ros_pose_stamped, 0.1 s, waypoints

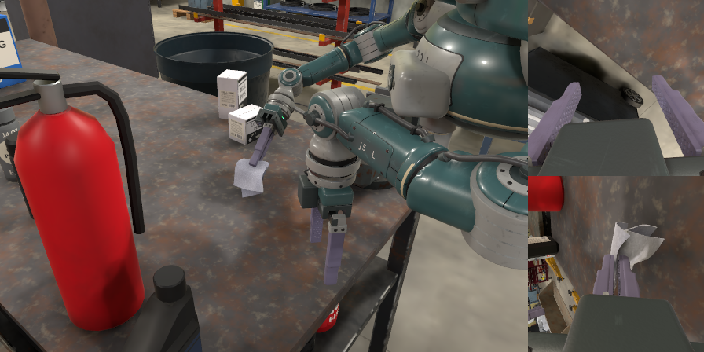R 377 -247 956, 46 66 -59, -34 -48 -81, 4. L 317 135 1011, 0 0 -100, 0 -100 0, 80. Camera 467 591 1440, -11 -84 -53, -99 13 1
right_pose: {position: {x: 0.3773, y: -0.2471, z: 0.9561}, orientation: {x: -0.849, y: 0.271, z: -0.135, w: 0.433}}
right_gripper: {position: 0.0041}
left_pose: {position: {x: 0.3167, y: 0.1346, z: 1.0109}, orientation: {x: 1.000, y: 0.000, z: -0.001, w: 0.000}}
left_gripper: {position: 0.0800}

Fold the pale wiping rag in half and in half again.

right_pose: {position: {x: 0.3776, y: -0.2457, z: 0.9566}, orientation: {x: -0.846, y: 0.268, z: -0.139, w: 0.440}}
right_gripper: {position: 0.0052}
left_pose: {position: {x: 0.3170, y: 0.1344, z: 1.0118}, orientation: {x: 1.000, y: 0.000, z: 0.000, w: 0.000}}
